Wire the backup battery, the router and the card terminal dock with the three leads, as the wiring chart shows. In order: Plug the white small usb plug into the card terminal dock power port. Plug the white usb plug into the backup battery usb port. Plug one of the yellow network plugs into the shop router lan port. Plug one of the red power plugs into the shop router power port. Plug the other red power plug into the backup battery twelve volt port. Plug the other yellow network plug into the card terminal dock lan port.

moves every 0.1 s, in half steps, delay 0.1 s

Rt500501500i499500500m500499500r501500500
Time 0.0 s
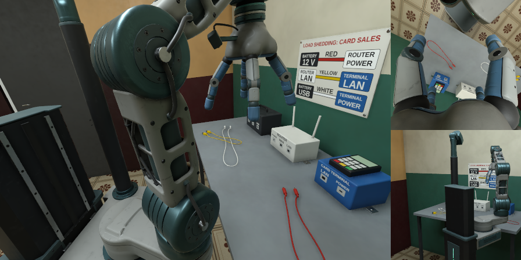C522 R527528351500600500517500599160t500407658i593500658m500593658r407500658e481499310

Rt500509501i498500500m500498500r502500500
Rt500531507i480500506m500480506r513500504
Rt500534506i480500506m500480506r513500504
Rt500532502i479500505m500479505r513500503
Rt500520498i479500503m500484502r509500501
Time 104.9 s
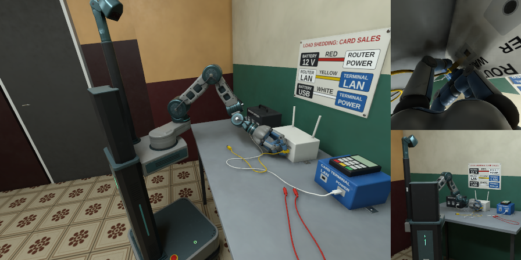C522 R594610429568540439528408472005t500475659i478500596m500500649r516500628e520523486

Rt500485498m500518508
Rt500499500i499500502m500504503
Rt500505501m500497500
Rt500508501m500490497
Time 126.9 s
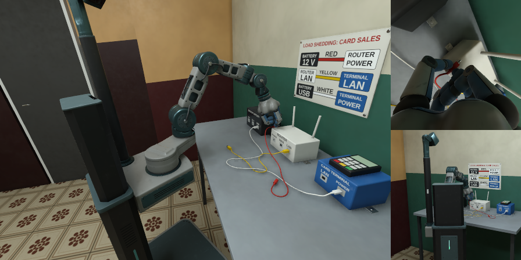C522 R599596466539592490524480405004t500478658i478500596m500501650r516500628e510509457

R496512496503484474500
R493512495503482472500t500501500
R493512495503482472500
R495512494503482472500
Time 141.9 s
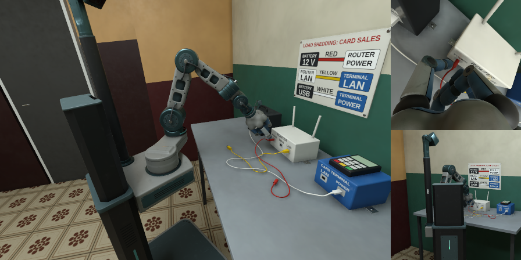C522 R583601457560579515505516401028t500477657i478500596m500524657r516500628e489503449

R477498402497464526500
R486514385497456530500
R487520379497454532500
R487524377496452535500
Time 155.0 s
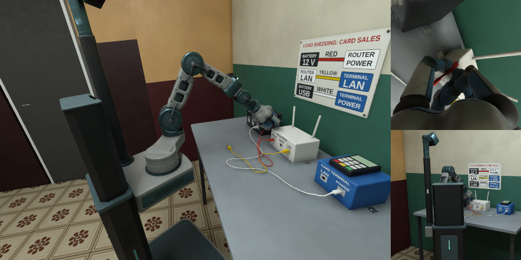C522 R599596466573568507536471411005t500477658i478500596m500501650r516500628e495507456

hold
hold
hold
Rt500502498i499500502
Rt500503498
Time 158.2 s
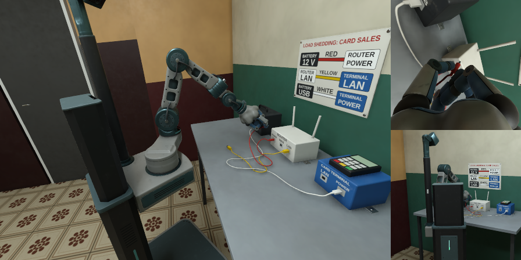C522 R582594464574566509537470412005t500484659i478500596m500508654r516500628e480502455

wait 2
R500500500
Rt500514493
Rt500525485
hold
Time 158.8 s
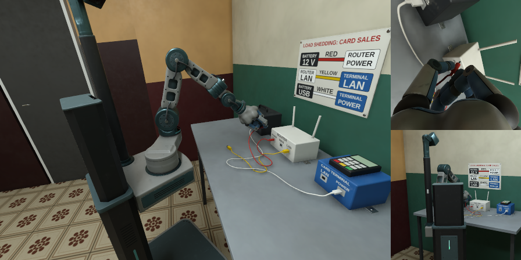C522 R581594464574567509537470412005t500484659i478500596m500508654r516500628e480502455

Rt500525486
Rt500522487m500480488
Rt500520489m500477486
Rt500518489m500476485
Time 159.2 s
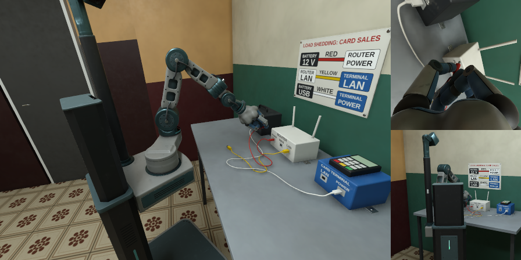C522 R581594464574567509537470412005t500489657i478500596m500513657r516500628e480502455

hold
hold
hold
R498504514504504502500
R494510535508508501500
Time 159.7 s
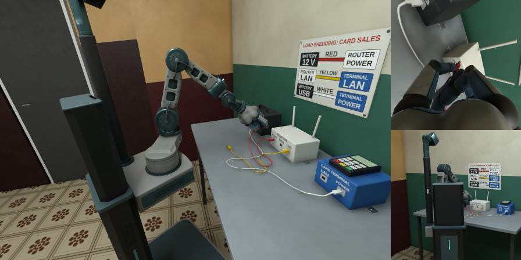C522 R581594464574567509537470412006t500488658i478500596m500513657r516500628e480502455

R486518562514512502500
R482522580518514502500
R481524588520518502500
R480526593522518502500
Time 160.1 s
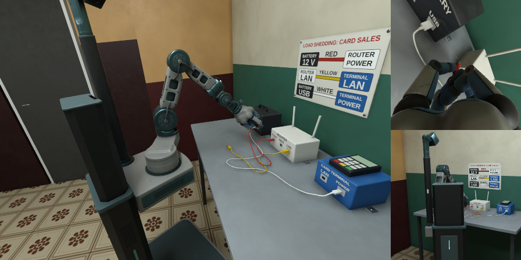C522 R578598478574567509529481406006t500488658i478500596m500513657r516500628e480503459

R480528595522518502500
R480526595522518502500
R480526595522518502500
R480526595520518502500
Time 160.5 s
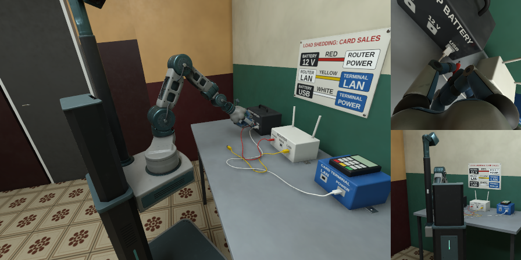C522 R574603498574567511516498401005t500488658i478500596m500513657r516500628e481508470

R480526593521518504500
R484526590520518502500
R496524573518514500500
R510520555512510501500
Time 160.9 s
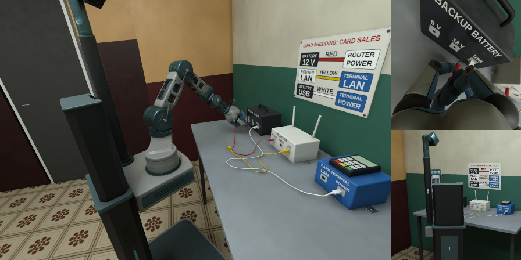C522 R571609517574566511503512401006t500488658i478500596m500513657r516500628e480515482

R523514532508506501500
R526508513
R516504502
R506500499
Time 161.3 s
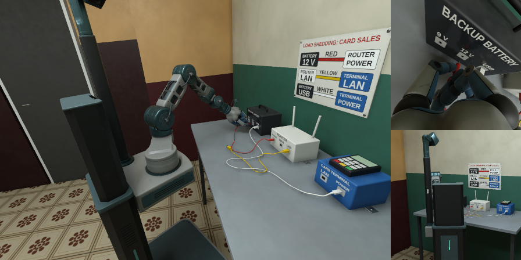C522 R575612523574566511499517402006t500488658i478500596m500513657r516500628e484520487

hold
hold
hold
R506500499
R512500499500502502500
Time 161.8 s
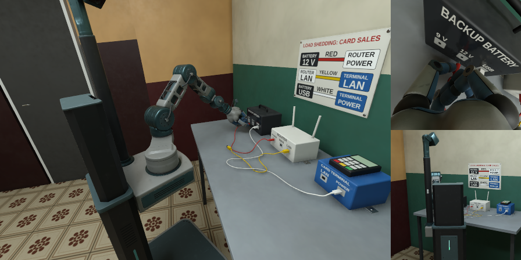C522 R575612523574566511499517402006t500488658i478500596m500513657r516500628e484520487

R516500498
R514500499
R510500501
R508500503
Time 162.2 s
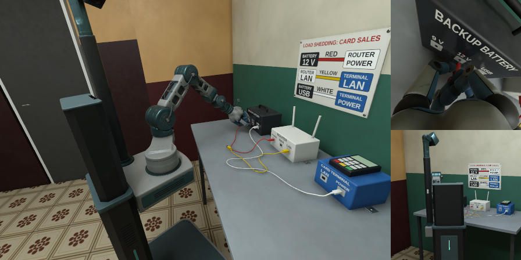C522 R578612523574567510498517402006t500488658i478500596m500513657r516500628e486520487

R506500501
R506500499
R506498499
hold
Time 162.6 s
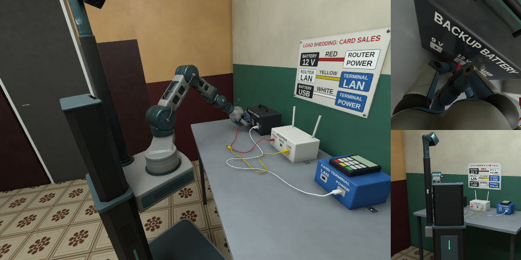C522 R579612523573567511498517402005t500488657i478500596m500513657r516500628e487521487

hold
R504500500
hold
R506500499
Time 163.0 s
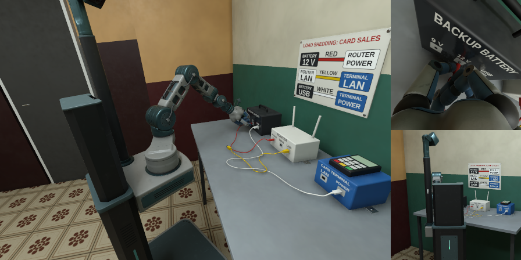C522 R579612523573567511498517402005t500489657i478500596m500513657r516500628e487521487

R508500499
hold
R510498499
R512498499
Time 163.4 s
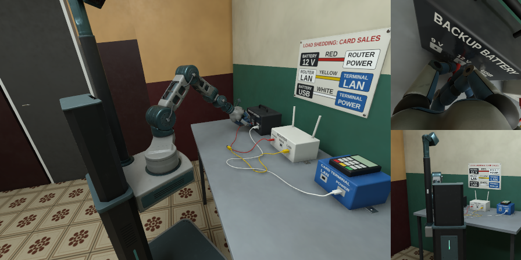C522 R579612523573567511499517402005t500489657i478500596m500513657r516500628e488521487

R514498501
hold
R512498499
hold
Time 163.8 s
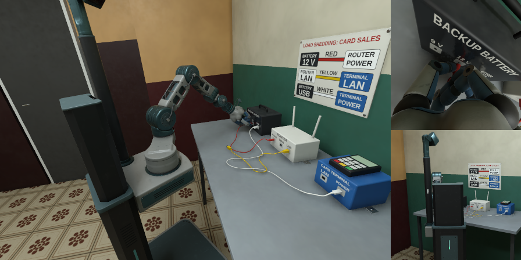C522 R580612523573567511499517401005t500489657i478500596m500513657r516500628e488521487

hold
R514498499
R516498498
R518498498
R520498498
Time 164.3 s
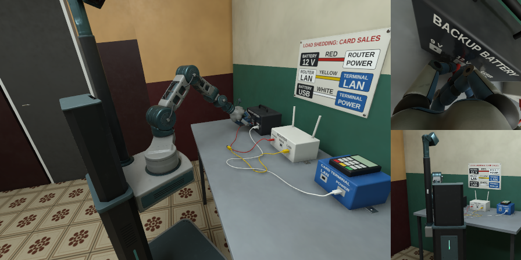C522 R580612523573568511499517401005t500489657i478500596m500513657r516500628e488521487

R522498498
R522496498
hold
hold
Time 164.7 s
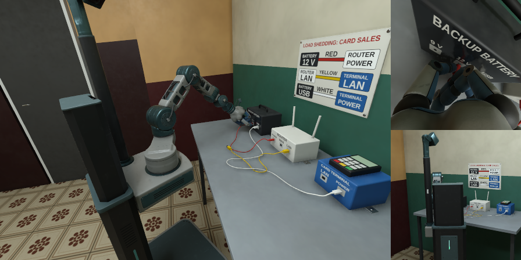C522 R581612524573568511499517401005t500490657i478500596m500514657r516500628e489521487

R520498496
hold
hold
R521496494
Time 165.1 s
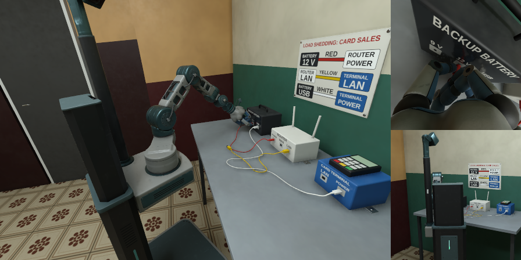C522 R581612524573568511499517401005t500490657i478500596m500514657r516500628e489521487

R517498494500502498500
R517498492
R519498492
hold
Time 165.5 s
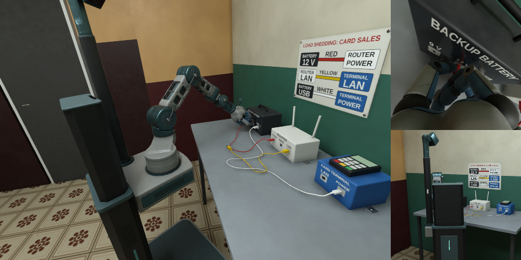C522 R582612524573568511499517401005t500490657i478500596m500514657r516500628e489522487

R521498492
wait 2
R517498492
R512498495
R508498497
R504498498
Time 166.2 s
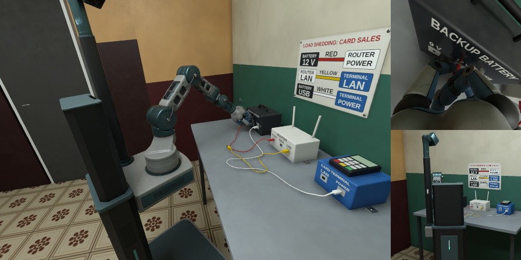C522 R582612524573567511499517401005t500490657i478500596m500514657r516500628e489522487

R498498500
R494498503
hold
hold
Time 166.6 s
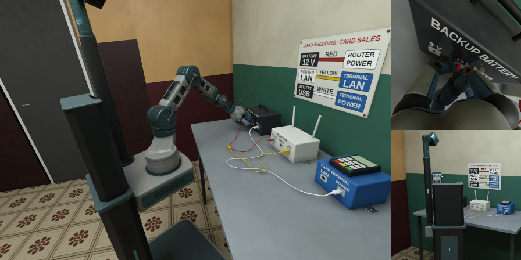C522 R581612524574567510498517401005t500490657i478500596m500514657r516500628e489522487

Rt500487499m500508499
Rt500489498
Rt500489497
R498500500t500493500m500509500
Rt500499502m500507501
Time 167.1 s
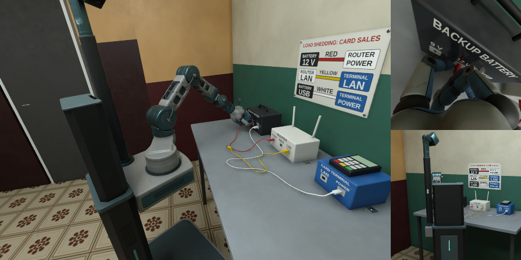C522 R581611524574567510498517402022t500479654i478500596m500520656r516500628e488521488

Rt500502503m500504501
hold
R500500498t500502501
hold
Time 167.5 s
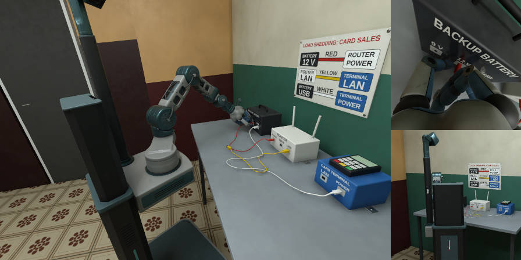C522 R581612524574567510498517401028t500479657i478500596m500526657r516500628e488522488

hold
Re494506499
R502500500
hold
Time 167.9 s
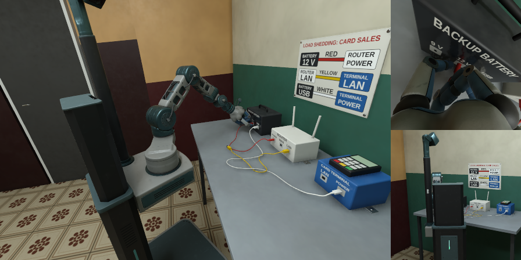C522 R581612524574567510498517401027t500480657i478500596m500526657r516500628e488522487

hold
hold
R494490499
R490478499
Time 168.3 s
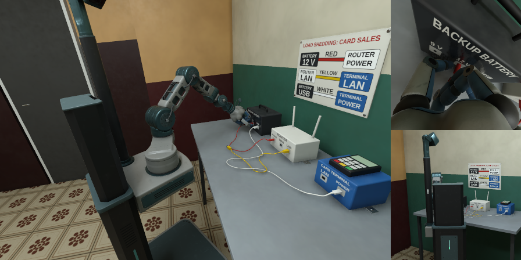C522 R581612524574567510498517401027t500480657i478500596m500526657r516500628e488522487

R479458496
R471442495500498500500
R460438486500490502500
R455446475500478504500
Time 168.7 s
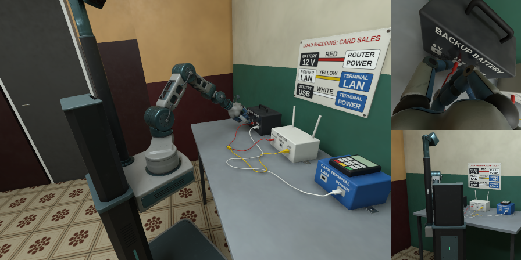C522 R577604523574567511499517402027t500480657i478500596m500526657r516500628e482517484

R461472458501460506500
R468496447501446508500
R474510440501438508500
R474512440501436508500
